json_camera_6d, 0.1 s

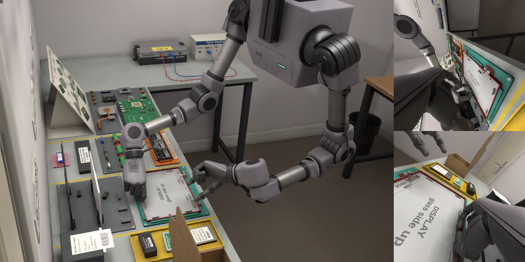R -194 229 1515, -2 88 48, 16 47 -87, 0, tips 16 35 108, 22 54 109, 5 45 65, -12 42 58, -28 39 53. L -12 189 1414, -83 55 2, 31 50 -81, 53, tips 15 0 124, 25 -92 125, 5 -43 74, -11 -41 66, -27 -38 59. Base. Camera 978, 5 -86 -51
{"right": {"position": [-0.194, 0.229, 1.515], "rotation": [0.987, -0.057, 0.151, 0.160, 0.474, -0.866], "gripper": 0.000, "thumb": [0.016, 0.035, 0.108], "index": [0.022, 0.054, 0.109], "middle": [0.005, 0.045, 0.065], "ring": [-0.012, 0.042, 0.058], "little": [-0.028, 0.039, 0.053]}, "left": {"position": [-0.012, 0.189, 1.414], "rotation": [0.453, 0.669, 0.589, 0.314, 0.498, -0.808], "gripper": 0.053, "thumb": [0.015, 0.000, 0.124], "index": [0.025, -0.092, 0.125], "middle": [0.005, -0.043, 0.074], "ring": [-0.011, -0.041, 0.066], "little": [-0.027, -0.038, 0.059]}, "base": [0.000, 0.000, 0.000]}

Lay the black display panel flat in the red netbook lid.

{"right": {"position": [-0.195, 0.229, 1.515], "rotation": [0.987, -0.057, 0.151, 0.160, 0.474, -0.866], "gripper": 0.005, "thumb": [0.016, 0.030, 0.108], "index": [0.023, 0.061, 0.109], "middle": [0.005, 0.044, 0.070], "ring": [-0.012, 0.041, 0.062], "little": [-0.027, 0.038, 0.056]}, "left": {"position": [-0.012, 0.189, 1.414], "rotation": [0.453, 0.669, 0.589, 0.314, 0.498, -0.808], "gripper": 0.053, "thumb": [0.015, 0.000, 0.124], "index": [0.025, -0.092, 0.125], "middle": [0.005, -0.043, 0.074], "ring": [-0.011, -0.041, 0.066], "little": [-0.028, -0.038, 0.058]}, "base": [0.000, 0.000, 0.000]}
